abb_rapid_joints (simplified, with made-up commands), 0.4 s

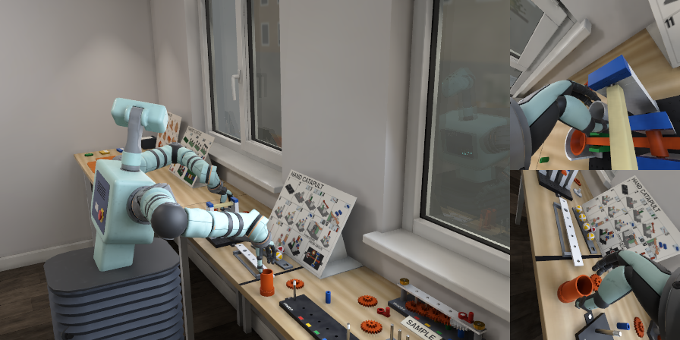R joints 118 127 -124 127 118 -43 -16, 385 -396 100, 0 0 -100, 81 59 0, 57, tips 13 4 105, 17 74 105, 4 74 105. L joints 91 56 -77 124 98 -124 160, 489 144 94, -2 -2 -100, -86 -50 3, 34, tips 12 -18 106, 21 -64 105, 3 -65 105. Torso joints 168. Base. Camera -274 -1656 816, 43 86 -27, 89 -46 -3
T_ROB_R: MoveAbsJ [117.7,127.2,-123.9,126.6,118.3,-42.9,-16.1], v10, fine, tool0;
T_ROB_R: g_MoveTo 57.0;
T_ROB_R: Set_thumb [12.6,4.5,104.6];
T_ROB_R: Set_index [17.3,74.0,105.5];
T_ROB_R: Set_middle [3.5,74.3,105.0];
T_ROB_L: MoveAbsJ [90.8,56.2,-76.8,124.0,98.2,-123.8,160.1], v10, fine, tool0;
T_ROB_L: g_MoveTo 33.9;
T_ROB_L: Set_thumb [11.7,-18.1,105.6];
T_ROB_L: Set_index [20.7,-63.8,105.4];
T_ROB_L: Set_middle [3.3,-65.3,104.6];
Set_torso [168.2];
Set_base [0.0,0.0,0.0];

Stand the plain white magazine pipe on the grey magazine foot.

T_ROB_R: MoveAbsJ [112.2,123.7,-124.8,125.8,116.5,-35.0,-20.5], v80, fine, tool0;
T_ROB_R: g_MoveTo 57.1;
T_ROB_R: Set_thumb [12.7,4.0,104.5];
T_ROB_R: Set_index [17.3,74.2,105.4];
T_ROB_R: Set_middle [3.6,74.3,105.0];
T_ROB_L: MoveAbsJ [90.7,56.1,-76.9,123.9,98.0,-123.7,160.1], v10, fine, tool0;
T_ROB_L: g_MoveTo 34.3;
T_ROB_L: Set_thumb [11.7,-17.0,105.6];
T_ROB_L: Set_index [20.7,-64.9,105.3];
T_ROB_L: Set_middle [3.3,-66.3,104.6];
Set_base [0.0,-0.1,0.0];
